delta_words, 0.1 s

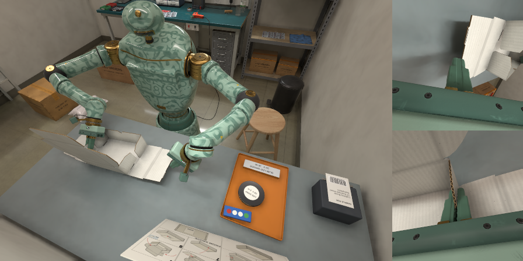R -511 693 486, -16 60 -78, -92 20 34, 2. L -105 634 377, -52 83 19, -76 -56 34, 0. Base. Camera 1534, -2 75 66, 100 3 0

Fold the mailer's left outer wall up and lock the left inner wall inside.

R left 4 down 11 near 2 tipnear 1 tipright 3 close 2 L left 8 down 30 away 1 tipaway 2 ccw 2 tipleft 1 B500500500
